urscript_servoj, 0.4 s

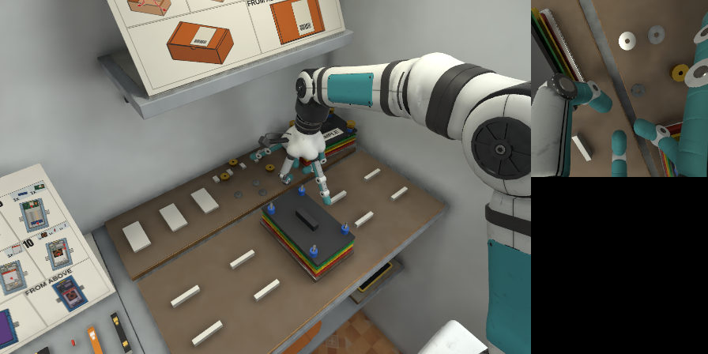R joints 13 21 94 7 61 58, 611 -103 75, 8 10 -99, 27 -96 -7, 35, tips 0 -26 133, 112 -36 130, 15 20 132, -15 20 132, -113 -37 129. Torso joints 534. Base. Camera 186 309 648, 57 -42 -70, -60 -80 -1
servoj([0.2355, 0.3708, 1.6491, 0.1276, 1.0707, 1.0108])
rq_move(198)
set_thumb([0.000, -0.026, 0.133])
set_index([0.112, -0.036, 0.130])
set_middle([0.015, 0.020, 0.132])
set_ring([-0.015, 0.020, 0.132])
set_little([-0.113, -0.037, 0.129])
set_torso([0.534])
set_base([0.000, 0.000, 0.0000])

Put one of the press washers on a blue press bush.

servoj([0.2190, 0.4136, 1.6101, 0.0929, 1.0787, 1.0357])
set_index([0.113, -0.036, 0.129])
set_middle([0.014, 0.020, 0.132])
set_ring([-0.016, 0.021, 0.133])
set_base([0.000, 0.000, -0.0002])
